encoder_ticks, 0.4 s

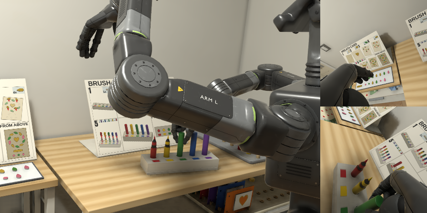R joints 100 42 -98 123 52 -67 71, 464 -83 104, 4 1 -100, 94 33 4, 4, tips 14 32 124, 16 56 124, 7 45 62, -10 43 56, -22 42 51. L joints 116 49 -61 90 -101 106 -143, 498 282 418, 0 0 -100, -100 0 0, 96, tips 15 12 123, 21 -106 124, 4 -106 125, -13 -107 122, -28 -104 102. Torso joints 235. Base. Camera -176 999 543, 55 -80 -25, -81 -58 8
3183,2526,928,3447,2643,1282,2859,4,14,32,124,16,56,124,7,45,62,-10,43,56,-22,42,51,3372,2602,1350,3076,901,3258,425,96,15,12,123,21,-106,124,4,-106,125,-13,-107,122,-28,-104,102,235,0,0,2048

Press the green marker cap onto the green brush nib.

3187,2526,923,3449,2643,1283,2861,0,18,50,118,19,41,118,7,44,63,-11,43,56,-22,42,51,3371,2603,1350,3076,901,3257,425,96,15,12,123,21,-106,124,4,-106,125,-13,-107,122,-28,-104,102,235,0,0,2048
